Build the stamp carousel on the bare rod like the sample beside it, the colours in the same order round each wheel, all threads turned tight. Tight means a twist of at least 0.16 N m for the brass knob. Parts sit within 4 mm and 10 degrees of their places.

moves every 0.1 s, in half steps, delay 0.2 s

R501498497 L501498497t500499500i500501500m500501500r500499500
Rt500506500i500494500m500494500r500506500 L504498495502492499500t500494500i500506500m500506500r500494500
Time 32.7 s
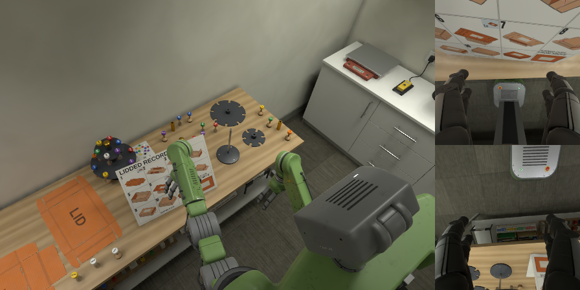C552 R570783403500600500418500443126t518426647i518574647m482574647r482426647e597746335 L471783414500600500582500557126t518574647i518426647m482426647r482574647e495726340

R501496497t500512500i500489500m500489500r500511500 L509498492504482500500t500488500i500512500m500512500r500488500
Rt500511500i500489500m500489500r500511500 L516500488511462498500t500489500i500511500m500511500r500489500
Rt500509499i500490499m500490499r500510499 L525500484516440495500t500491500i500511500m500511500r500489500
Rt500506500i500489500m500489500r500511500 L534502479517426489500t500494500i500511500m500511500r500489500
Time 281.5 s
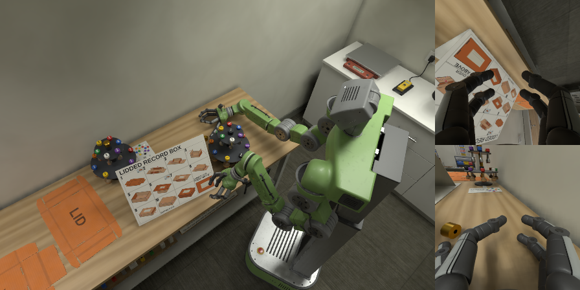C552 R490821543407523473470492595024t518492647i518531647m482525646r482397628e601793505 L506794415444583495508500400046t519531647i518469646m482469647r482531646e584797385

R489498467501504502500
R481498470501504502500
R479498473501506502500
R478496476501506502500
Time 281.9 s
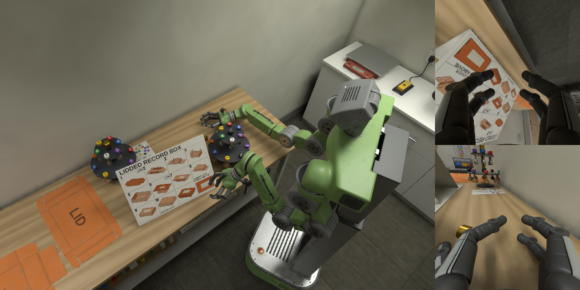C552 R490820535405521476474491596024t518492647i518531647m482525646r482397628e605797497 L506794415444583496508500400046t519531647i518469646m482469647r482531646e584797385

R482498478501504502500
R484498482501504502500
R484500489
R482498495
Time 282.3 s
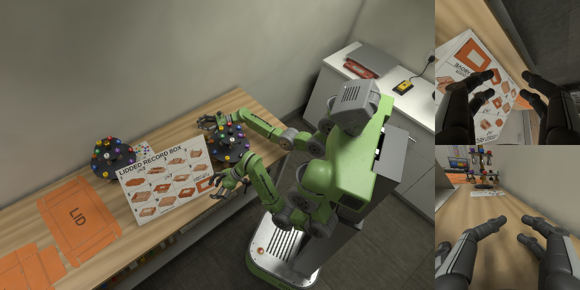C552 R486820531404521479477491597024t518492647i518531647m482525646r482397628e605798495 L506794415444583496508500400046t519531647i518469646m482469647r482531646e584797385

R484498501500502500500
R483500503500504500500
R483498506
R482498509
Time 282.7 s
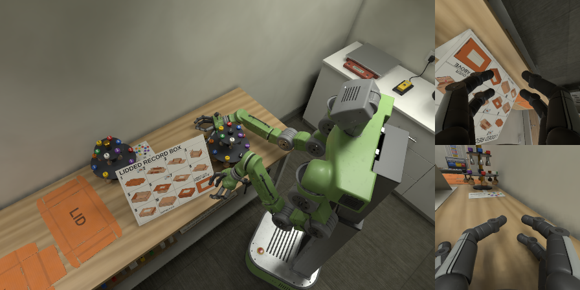C552 R482820530404520481479491597024t518492647i518531647m482525646r482397628e602797495 L506794415444583496508500400046t519531647i518469646m482469647r482531646e584797385

R485498514500502500500
R487498517500504500500
R490496518
R492498517
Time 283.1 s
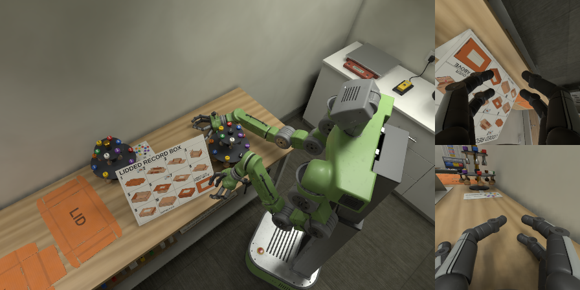C552 R478820532404520482480491598024t518492647i518531647m482525646r482397628e599796497 L506794415444583496508500400046t519531647i518469646m482469647r482531646e584797385

R495500515500502500500
R496498512
R500498507
hold
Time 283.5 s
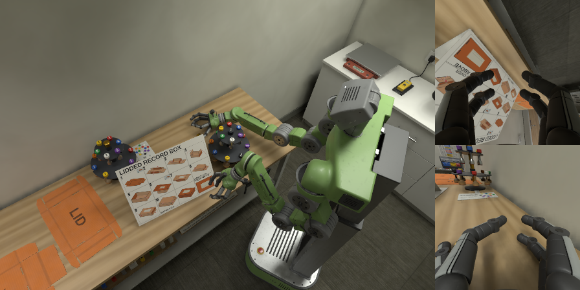C552 R476820536403520484482491598024t518492647i518531647m482525646r482397628e597794499 L506794415444583496508500400046t519531647i518469646m482469647r482531646e584797385

hold
hold
L502498499
R502492499e498490501 L502492499
R502480499e498478501 L502482499
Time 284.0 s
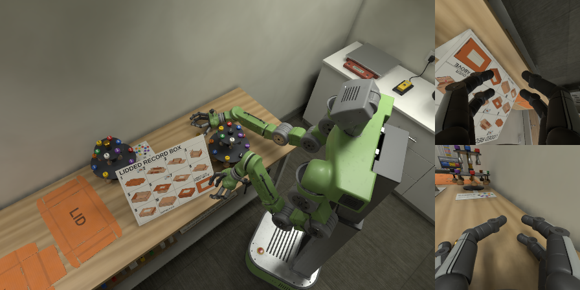C552 R476820537403520484482491598024t518492647i518531647m482525646r482397628e596794500 L506794415444583496508500400046t519531647i518469646m482469647r482531646e584797385

R502466499e500468500 L502470499e499472503
R501458497e498458501 L502458499e498460501
R501448497e498448501 L503448498e498450501
R502440499e500444500 L503440498e497444502
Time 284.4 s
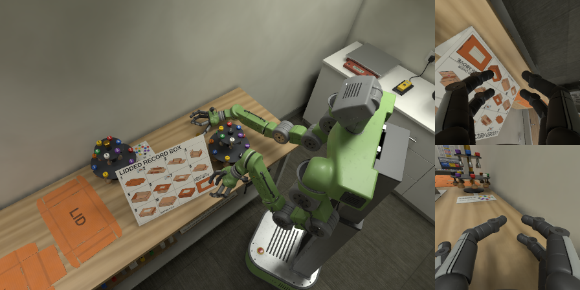C552 R476815537403520484482491598024t518492647i518531647m482525646r482397628e596790500 L506790415444583496508500400046t519531647i518469646m482469647r482531646e584794385

R503440498e500448500 L502440499e495444503
R502442499e500450500 L502444499e497448502
R502450499e498452501 L502452499e498452501
R502454499e498454501 L502456499e500456500
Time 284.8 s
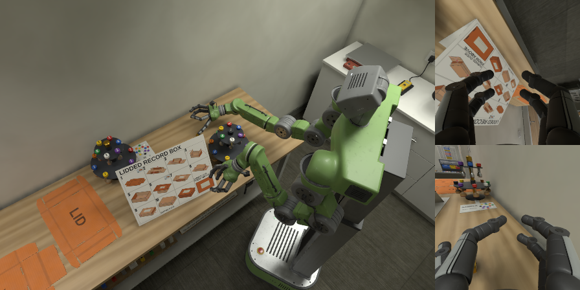C552 R476803537403520484482491598024t518492647i518531647m482525646r482397628e596779500 L506777415444583496508500400046t519531647i518469646m482469647r482531646e583782386

R502456499e498456501 L502458499e498456501
R502454499e498456501 L502454499e498456501
R502454499e498454501 L502454499e498456501
R502454499e498454501 L502456499e498456501
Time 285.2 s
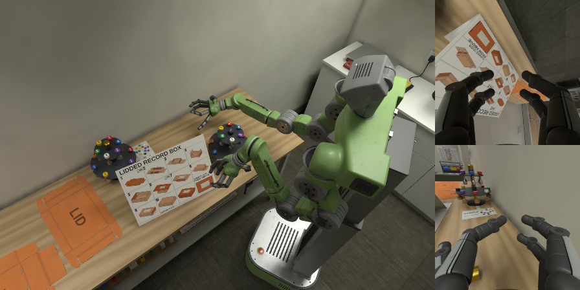C552 R476794537403520484482491598024t518492647i518531647m482525646r482397628e596770500 L506768415444583496508500400046t519531647i518469646m482469647r482531646e583773386

R502454499e498454501 L502456499e498456501
R502454499e498454501 L501454497e498456501
R502456499e498454501 L501456497e498456501
R502464499e498458501 L502464499e500462500
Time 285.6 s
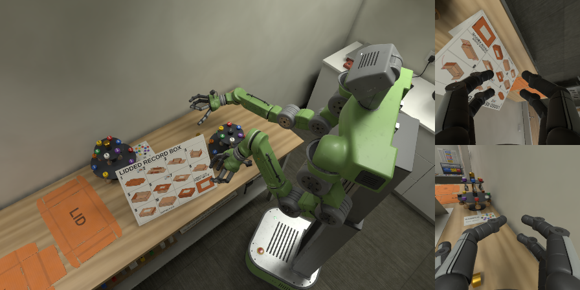C552 R476784537403520484482491598024t518492647i518531647m482525646r482397628e596760500 L506758415444583496508500400046t519531647i518469646m482469647r482531646e583763386

R501474497e498466501 L502476499e502474499
Re498480501 L502488499
hold
R502498499
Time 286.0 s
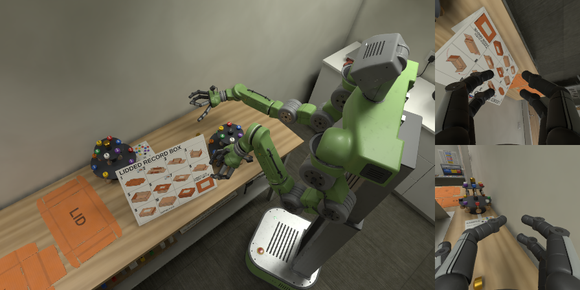C552 R476778537403520484482491598024t518492647i518531647m482525646r482397628e596752500 L506752415444583496508500400046t519531647i518469646m482469647r482531646e584755385

hold
L503498498
hold
Rt500492503i500505501m500506502r500504503
Rt500472506i500518503m500521504r500512509
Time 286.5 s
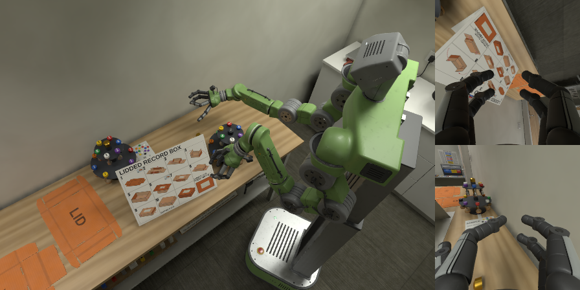C552 R476778537403520484482491598024t518492647i518531647m482525646r482397628e596751500 L506752415444583496508500400046t519531647i518469646m482469647r482531646e584755385

Rt500450504i500532502m500537503r500521515
Rt500449497i500535498m500540498r500524514
Rt500465494i500525497m500529496r500518510
Rt500481494
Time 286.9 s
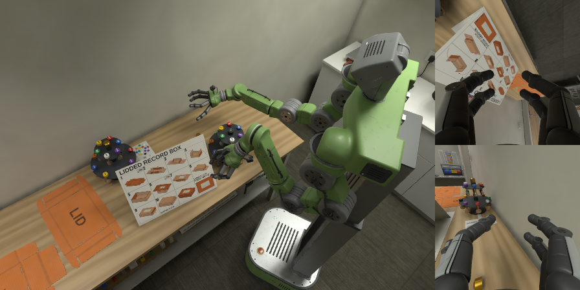C552 R476778537403520484482491598071t518462653i518549650m482545651r482408637e596751500 L506752415444583496508500400046t519531647i518469646m482469647r482531646e584755385

Ri500504499
Rt500498499
Rt500505500i500498499m500498499r500503500
R512502500502496496500t500514501i500492500m500492500r500508500
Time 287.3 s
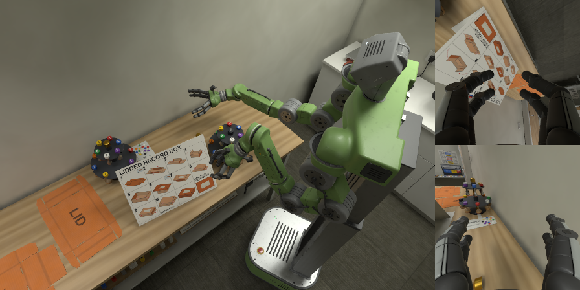C552 R476778537403520484482491598126t518425646i518574647m482574647r482426646e596751500 L506752415444583496508500400046t519531647i518469646m482469647r482531646e584755385

R522506501504488491500t500513500i500489500m500489500r500512500
R537514503506478480500t500509500i500488500m500489500r500512500
R550522504511468472500t500505500i500489500m500490500r500511500
R563528506515462467500t500504500i500489500m500490500r500511500
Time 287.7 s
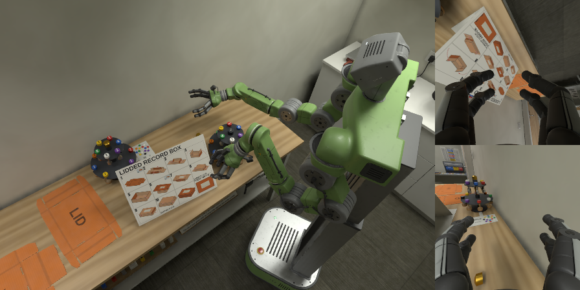C552 R479779537405525479476490597109t518439647i518564647m482564647r482437647e596749502 L506752415444583496508500400046t519531647i518469646m482469647r482531646e584755385

R567532505518458465500t500504500i500489500m500490500r500511500
R567532505521458466500t500506500i500489500m500490500r500511500
R567532505524458466500t500507500i500489500m500490500r500511500
R565530506527458469500t500508500i500489500m500489500r500512500
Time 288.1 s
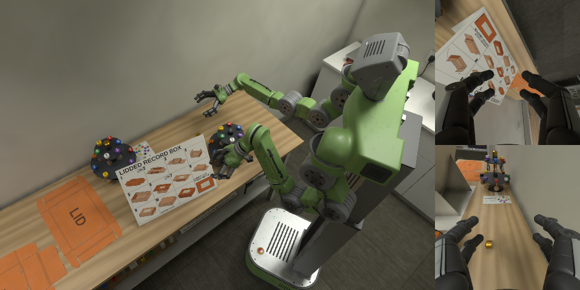C552 R490785538420546462452488587092t518444647i518552647m482553647r482449647e595744508 L506752415444583496508500400046t519531647i518469646m482469647r482531646e584755385

R560528509529456470500t500508500i500488500m500489500r500512500
R553528516531456474500t500509500i500489500m500489500r500510500
R545524526532458475500t500509500i500495500m500495500r500505500
R538524530534458479500t500509500i500496500m500495500r500503500
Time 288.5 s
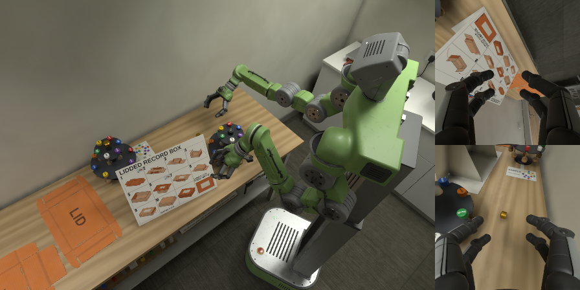C552 R504793539445569452426487566069t518454647i518538647m482540647r482463647e591736514 L506752415444583496508500400046t519531647i518469646m482469647r482531646e584755385

R535522533536458482500t500502499i500496499m500496499r500504499
R535524533538458486500t500511498i500481495m500480495r500519495
R535524533540460489500t500504500i500500499m500498500r500501500
R535524533540460492500t500501501i500503501m500502501r500497501
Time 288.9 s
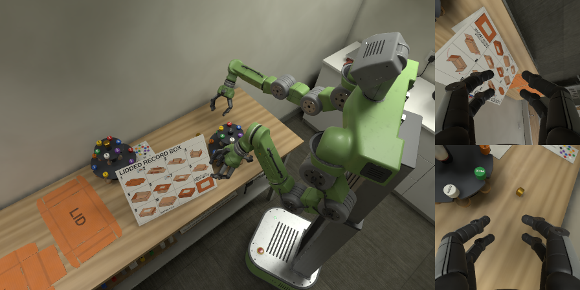C552 R513799546471586458408487538052t518464647i518531647m482533647r482469647e585729519 L506752416444583496508500400046t519531647i518469646m482469647r482531646e584755385

R536524532539460494500t500500501i500509502m500508502r500491502
R536522532539460499500
R534524528536464501500m500502500
R525518522527472502500
